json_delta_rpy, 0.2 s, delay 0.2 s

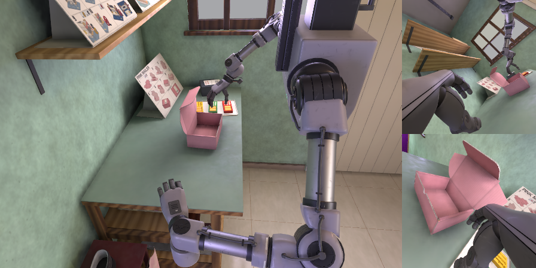R 359 -526 904, 2 6 -100, 88 48 5, 75, tips 15 2 124, 25 92 125, 5 91 125, -15 92 122, -37 92 108. L 419 243 972, 33 -72 -61, -25 56 -79, 51, tips 15 -14 125, 24 -80 125, 5 -80 125, -14 -81 122, -35 -81 109. Base. Camera 214 819 1653, 15 -80 -58, -99 -16 -4

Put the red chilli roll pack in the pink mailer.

{"right": {"position": {"x": -16.5, "y": -44.4, "z": -12.6}, "rotation": {"roll": -0.8, "pitch": 0.1, "yaw": -6.7}}}
